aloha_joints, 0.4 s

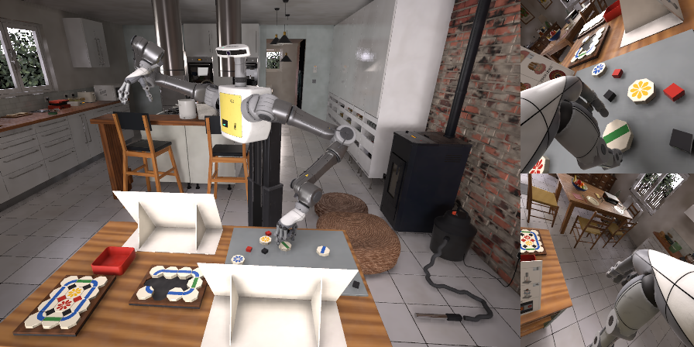R joints 94 59 -48 107 -102 102 -115, 549 -119 1444, 0 0 -100, 100 0 0, 104, tips 9 -10 133, 25 112 135, 7 113 135, -11 113 131. L joints -56 50 8 120 53 -24 -9, 195 551 898, 2 0 -100, -99 10 -2, 36, tips 13 -15 134, 16 -87 135, 7 -47 80, -11 -43 71. Torso joints 916. Base. Camera 893 1291 1609, -56 -74 -37, -80 60 1
[-0.984, 0.869, 0.145, 2.095, 0.920, -0.416, -0.156, 0.35, 0.013, -0.015, 0.134, 0.016, -0.087, 0.135, 0.007, -0.047, 0.080, -0.011, -0.043, 0.071, 1.646, 1.027, -0.844, 1.869, -1.775, 1.775, -2.004, 1.00, 0.009, -0.010, 0.133, 0.025, 0.112, 0.135, 0.007, 0.113, 0.135, -0.011, 0.113, 0.131, 0.916, 0.000, 0.000, 0.000]

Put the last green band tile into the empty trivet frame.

[-0.947, 0.851, 0.109, 2.051, 0.911, -0.411, -0.166, 0.34, 0.013, -0.014, 0.134, 0.016, -0.087, 0.135, 0.007, -0.047, 0.080, -0.011, -0.043, 0.071, 1.646, 1.027, -0.844, 1.869, -1.775, 1.774, -2.004, 1.00, 0.009, -0.010, 0.133, 0.025, 0.112, 0.135, 0.007, 0.113, 0.135, -0.011, 0.113, 0.131, 0.916, 0.000, 0.000, 0.000]
